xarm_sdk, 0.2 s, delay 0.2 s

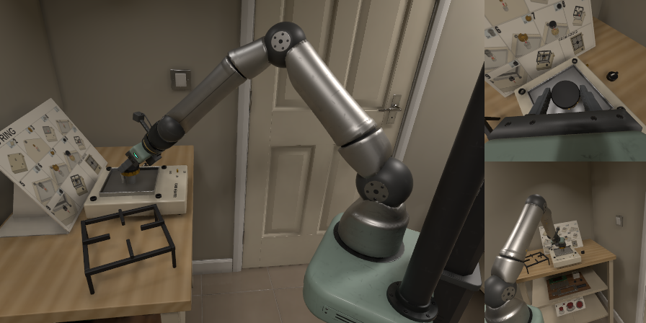R 742 105 126, 73 9 -67, 13 -99 0, 57. Base. Camera 25 686 582, 43 -78 -45, -87 -50 4
arm.set_servo_cartesian([742.0, 104.7, 125.5, 179.8, -47.8, 7.6])
arm.set_gripper_position(439)
base.move(0.0, 0.0, 0.0)

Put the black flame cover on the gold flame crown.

arm.set_servo_cartesian([742.0, 104.6, 123.5, 179.8, -47.8, 8.1])
arm.set_gripper_position(536)
